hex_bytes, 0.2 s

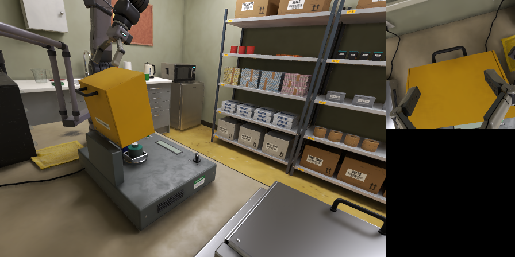R -233 37 526, -33 87 -37, -76 -1 65, 92. Camera 436, 2 36 93, 100 -6 0

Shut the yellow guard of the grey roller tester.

8E3801A007DA7B9845000
